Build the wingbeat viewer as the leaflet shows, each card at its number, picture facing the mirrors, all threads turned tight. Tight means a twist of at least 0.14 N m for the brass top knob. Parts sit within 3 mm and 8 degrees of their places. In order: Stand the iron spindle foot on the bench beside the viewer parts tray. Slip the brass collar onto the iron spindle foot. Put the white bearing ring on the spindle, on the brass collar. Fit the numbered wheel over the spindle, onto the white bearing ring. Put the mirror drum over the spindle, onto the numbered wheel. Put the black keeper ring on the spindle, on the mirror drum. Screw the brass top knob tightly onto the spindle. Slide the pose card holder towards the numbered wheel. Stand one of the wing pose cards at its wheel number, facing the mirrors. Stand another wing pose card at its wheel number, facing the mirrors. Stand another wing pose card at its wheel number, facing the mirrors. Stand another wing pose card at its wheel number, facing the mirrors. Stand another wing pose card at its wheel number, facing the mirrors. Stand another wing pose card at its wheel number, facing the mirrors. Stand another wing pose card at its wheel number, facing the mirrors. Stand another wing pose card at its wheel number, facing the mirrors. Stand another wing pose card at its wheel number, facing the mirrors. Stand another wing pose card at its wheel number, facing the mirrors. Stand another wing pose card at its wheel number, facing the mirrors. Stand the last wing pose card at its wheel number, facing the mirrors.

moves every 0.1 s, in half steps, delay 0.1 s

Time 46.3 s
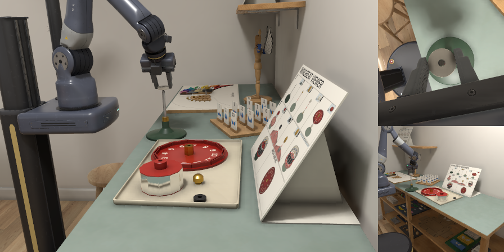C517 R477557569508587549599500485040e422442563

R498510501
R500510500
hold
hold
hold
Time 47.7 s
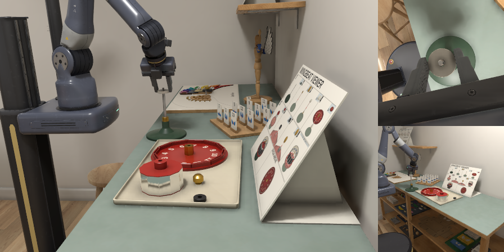C517 R476562568508586550599500485040e427444561

R501560497
R503564496
R501562497
R503552496
R501542497499500498514
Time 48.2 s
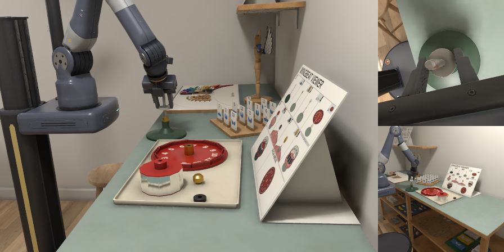C517 R476578568507587550599500485040e440452555

R501522497
hold
R500500500
hold
hold
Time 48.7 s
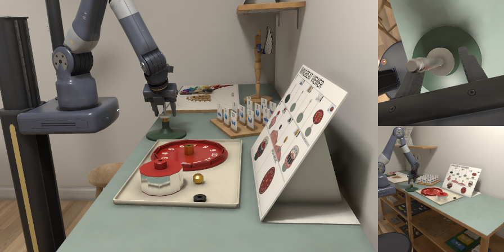C517 R477582568508587549599500485054e442454553

hold
hold
hold
R497498502
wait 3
R498484488
R499468473
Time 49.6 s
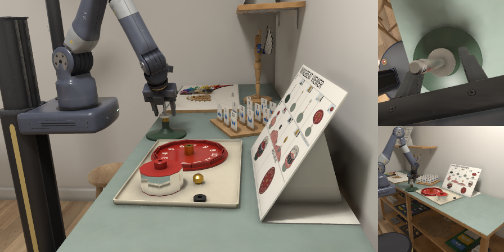C517 R476581568508587549599500485054e442453554

R509472447500502500500
R523488423500502500488
R533504408
R537512406500502500500
R538516405
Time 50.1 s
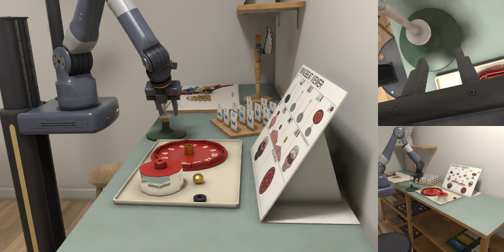C517 R483578547509586549599500483042e441456544

R538516405500502500500
R540516404
R538516405498504501500
R536516409
R534514414
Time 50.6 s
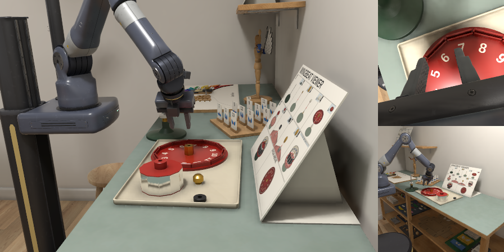C517 R493582524509587549598500481042e445466533

R527512434499502498500
R518506458
R509502479
hold
hold
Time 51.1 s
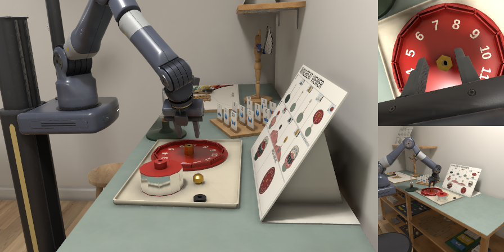C517 R499585511510587549598500480042e449475524

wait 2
R498512501
R497524499
R497534499
R498538501
R498536501
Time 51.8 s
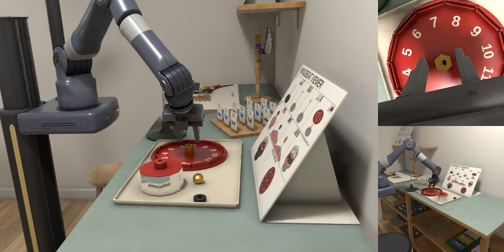C517 R498590511510587549598500480042e450479522

R498526501
R498512501
hold
R498500501
R498500501500500500460
R498500501500500500460
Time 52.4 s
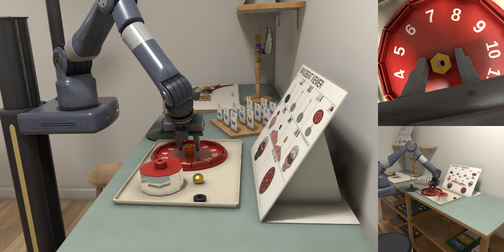C517 R498595511510587549598500480042e451482521

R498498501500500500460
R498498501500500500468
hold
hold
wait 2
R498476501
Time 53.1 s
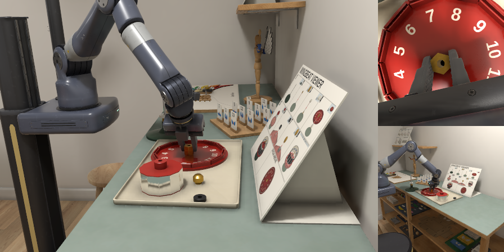C517 R498595511510587549598500480026e451482521

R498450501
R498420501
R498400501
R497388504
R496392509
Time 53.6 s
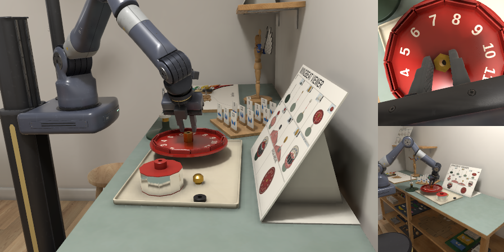C517 R498577511510587549598500480027e447473526

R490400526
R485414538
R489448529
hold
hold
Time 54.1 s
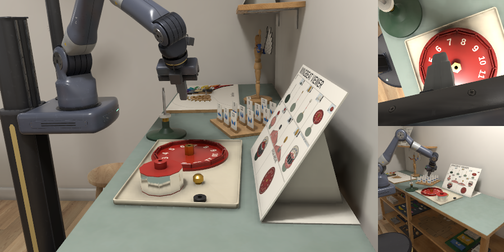C517 R496557517510587549598500480000e438459536

R501518497500500500540
R502538492500500500540
R504564486500500500540
R506580483500500500532
R508586482
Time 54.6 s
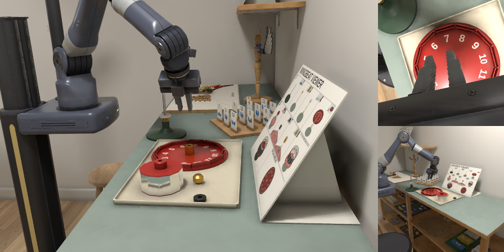C517 R497567514510587549598500480024e442463532

R508584482
R506566485
R502544492500502500500
R500520496
hold
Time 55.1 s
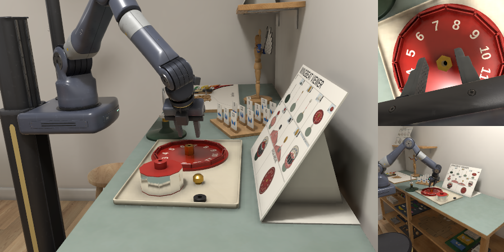C517 R499585511510586549598501479042e449475524

R498498501
hold
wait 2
R498520501
R497540502
R498548501
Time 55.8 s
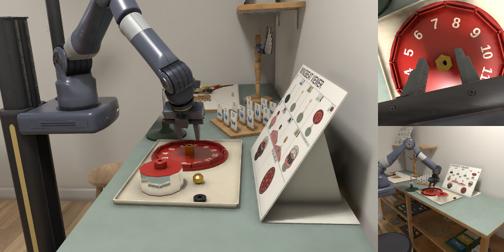C517 R499588511510587549598500479042e449477524

R498542501
R498526501
hold
hold
R498498501499500498460
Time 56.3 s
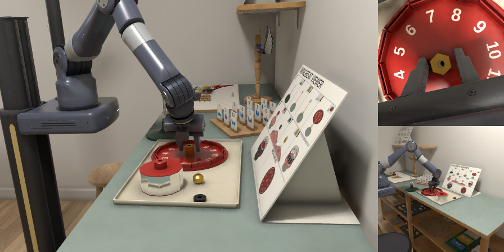C517 R499595511510587549598500479042e452482521

R498498501500500500460
R498498501500500500460
hold
hold
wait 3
R498476501
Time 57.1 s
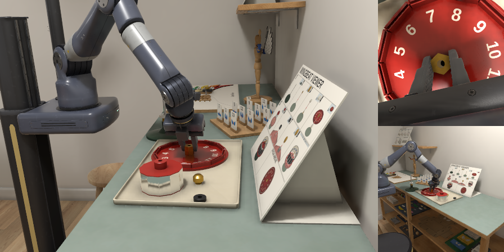C517 R499595511510587549598500479026e452482521

R498452501
R497420499
R498400501
R498386501
R496388509
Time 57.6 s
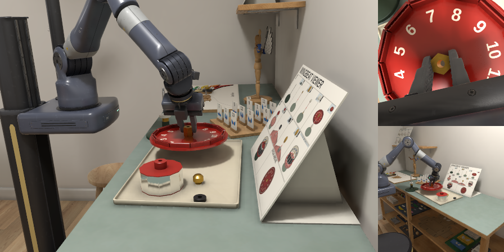C517 R499577511510587549598500479026e447473526

R489398525
R482406545500498500500
R474424568
R467442585500498500500
R462458595
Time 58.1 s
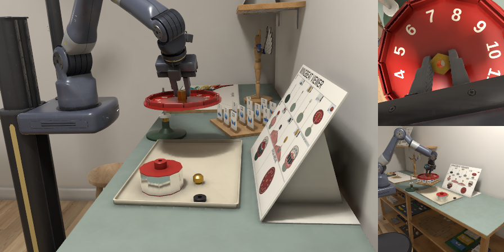C517 R493552525510587548598500480026e434454542

R459466599502496499500
R460470600503496501500
R462470599501496502500
R460470600
R460474596500498500500
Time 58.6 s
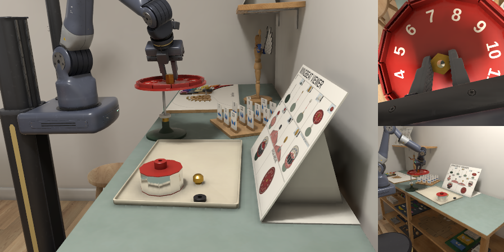C517 R483544552508587549599500483026e421443560

R465492589502498499500
R470514577502498499500
R481530548
R492536518
R498524501
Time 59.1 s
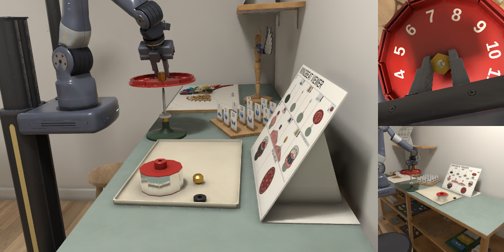C517 R476548568508587549599500484026e416440566

hold
R499498498
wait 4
R501498497
hold
hold
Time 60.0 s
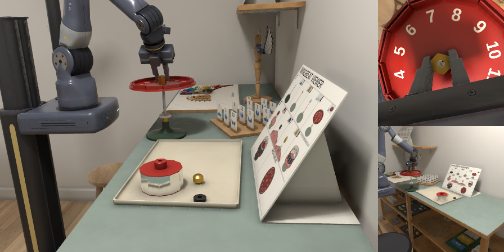C517 R476549568508587549599500484026e417441566

hold
R499500503
R498504505
R498506505
R500508504
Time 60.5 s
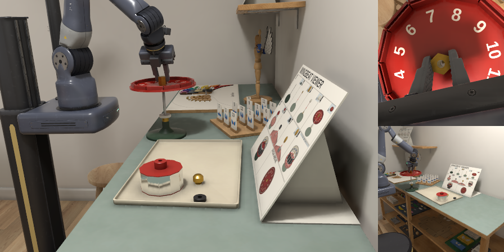C517 R476550568508587549599500484026e417441566

R499508503
R498510501
R499510498
R499510498
R499508498
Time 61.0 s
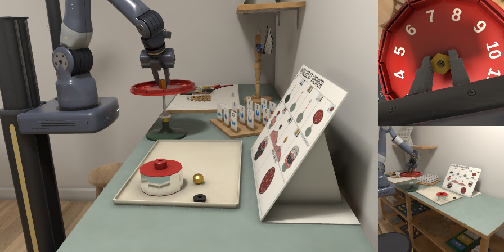C517 R476553569508587549599500484026e419441565

R497508499
R497510499
hold
R500500500
hold
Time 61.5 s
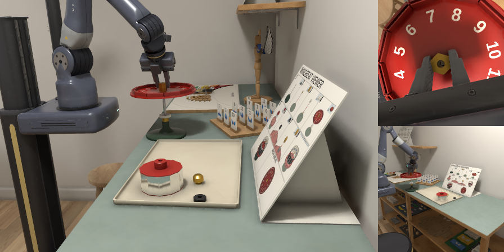C517 R476556569508587549599500484026e421442564

hold
R499514498
R499532498
R500546500
R500552500
R500558500
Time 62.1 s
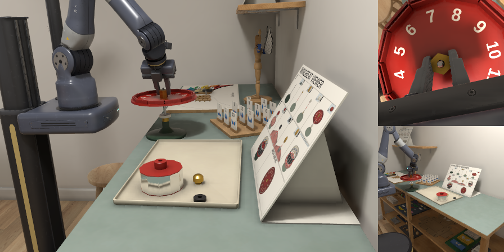C517 R476565569508587549599500484026e428445560

R500556500
R500546500
R498534501500498500516
R498518501
hold
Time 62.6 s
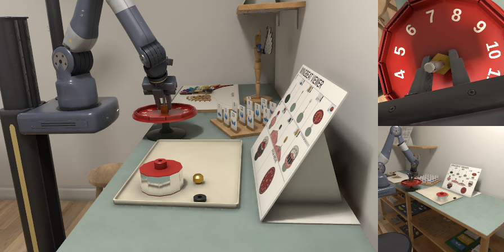C517 R476577569507587549599500485036e438450556

R499498498
hold
hold
hold
R496482489
R496466472
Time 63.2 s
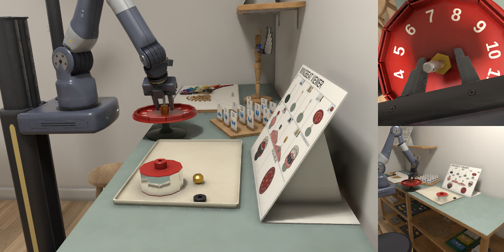C517 R476575568507587549599500485042e436450556

R498468444500502500500
R500482415500504500503
R503496400500504500500
R505502394500504500500
R506506396500504500500
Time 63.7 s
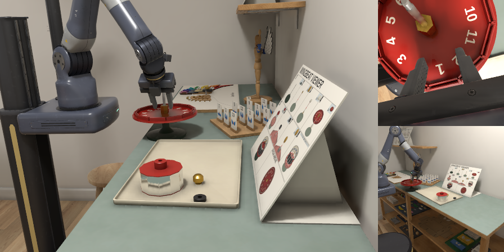C517 R477571546509586549598500482045e433451546

R505506394500504500500
R505506394
R505506394498504501500
R506506396498504501500
R506504396500504500500
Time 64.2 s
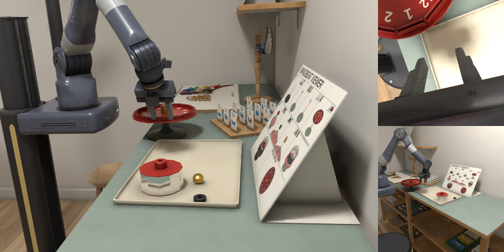C517 R479573517511586549598500478045e435460531

R506506396500504500500
R506506396497504499500
R505506394497504499500
R504504397500504500500
R504506397500504500500
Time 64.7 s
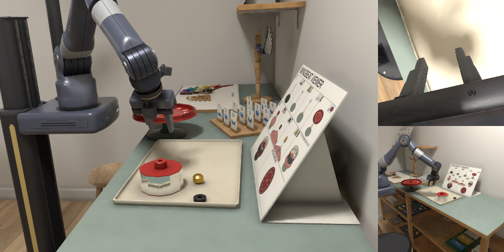C517 R481574487512586549597500475045e435473515

R505506399500504500500
R506504400499506498500
R504504406
R503504425498502501500
R504502450498502501500
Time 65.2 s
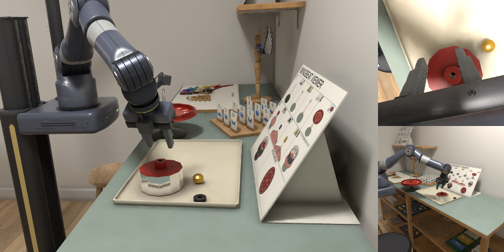C517 R482576462514586549596500472045e436494502

R502498478
R500498496
hold
hold
hold
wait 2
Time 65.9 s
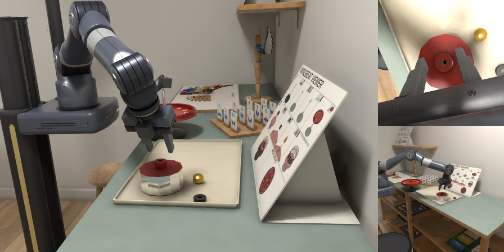C517 R482576459514587548596500471045e436497501

R499498503
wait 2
R497518504
R495538503
R495544503
R498540501
R499524503
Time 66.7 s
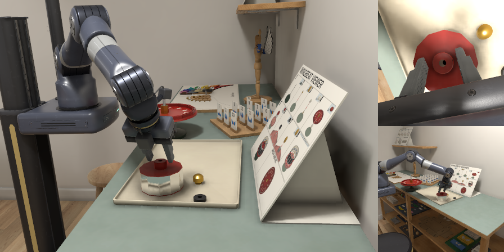C517 R482583459514587548596500471045e436500500

hold
hold
R498498501500500500460
R498498501500500500460
R499498503500500500460
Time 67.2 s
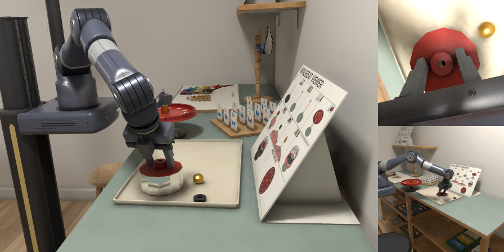C517 R482586459514586548596500471045e436502499

hold
hold
hold
R498498501500500500460
hold
hold
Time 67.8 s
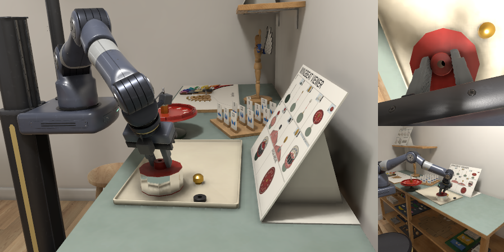C517 R482586459514586548596500471031e436502499

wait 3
R499478507
R499458519
R497448552499498498500
R494448584500496500500
R494446600500496500500
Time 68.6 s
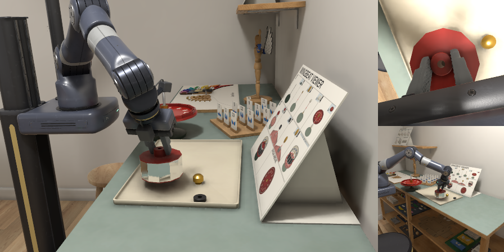C517 R481576469514587548596500472031e436486506

R493448602500496500500
R493450602500496500500
R495450601500496500500
R495450601502496499500
R493450602503496501500
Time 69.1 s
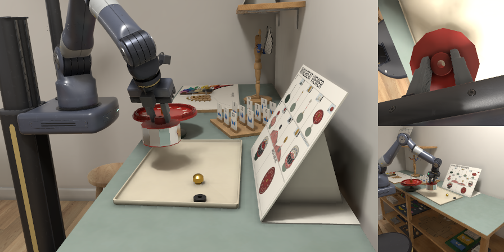C517 R480565494513587548597500475031e433467520

R493450602501496502500
R495450601500496500500
R495450601
R495450601502496499500
R494450600
